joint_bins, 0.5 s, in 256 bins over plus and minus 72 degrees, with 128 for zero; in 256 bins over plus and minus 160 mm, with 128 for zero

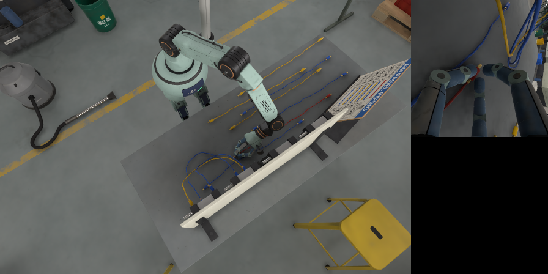R joints -17 63 74 124 -74 22, 566 -24 875, 0 -82 -57, -86 -29 42, 12, tips 0 -13 147, 12 7 146, -13 8 146. Torso joints 313. Base. Camera 844 -285 2083, -35 13 -93, 54 84 -8

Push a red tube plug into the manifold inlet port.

127 128 131 128 129 131 0 128 134 125 120 123 123 136 124 124 128 128 128 128
